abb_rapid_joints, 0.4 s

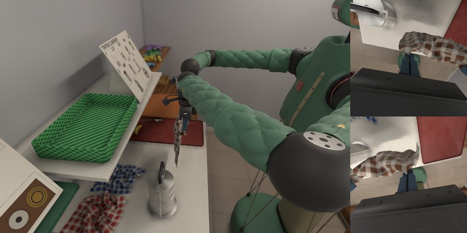R joints 81 30 -78 113 -95 100 -99, 677 -1 339, 0 0 -100, 0 -100 0, 2. L joints 101 48 -102 118 95 -83 69, 678 172 338, 0 -1 -100, 0 -100 1, 2. Torso joints 783. Base. Camera 652 844 827, 9 -84 -54, -99 -12 2
T_ROB_R: MoveAbsJ [80.6,30.2,-77.8,112.5,-95.4,99.8,-99.0], vmax, fine, tool0;
T_ROB_R: g_MoveTo 2.1;
T_ROB_L: MoveAbsJ [101.3,48.0,-102.4,118.1,94.5,-82.6,68.8], vmax, fine, tool0;
T_ROB_L: g_MoveTo 1.6;
Set_torso [783.1];
Set_base [0.0,0.0,0.0];

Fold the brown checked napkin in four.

T_ROB_R: MoveAbsJ [80.7,30.1,-77.7,112.5,-95.1,99.9,-98.9], vmax, fine, tool0;
T_ROB_R: g_MoveTo 1.2;
T_ROB_L: MoveAbsJ [101.5,48.2,-102.2,118.1,94.8,-82.9,68.7], vmax, fine, tool0;
T_ROB_L: g_MoveTo 0.7;
